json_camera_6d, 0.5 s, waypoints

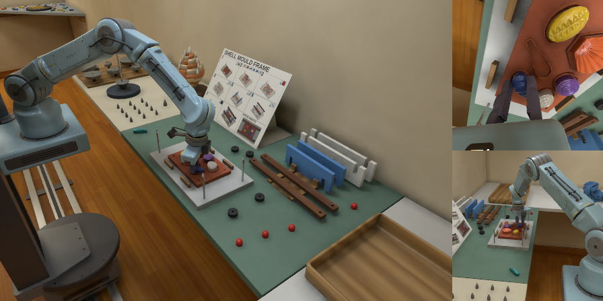R -99 44 1035, -9 82 57, 26 -53 80, 25. Base. Camera 657, 0 -84 -55
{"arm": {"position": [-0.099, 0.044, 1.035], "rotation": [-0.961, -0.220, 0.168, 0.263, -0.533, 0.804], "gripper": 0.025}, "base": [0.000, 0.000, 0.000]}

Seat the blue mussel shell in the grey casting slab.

{"arm": {"position": [-0.098, 0.045, 1.036], "rotation": [-0.961, -0.219, 0.168, 0.262, -0.534, 0.804], "gripper": 0.040}, "base": [0.000, 0.000, 0.000]}
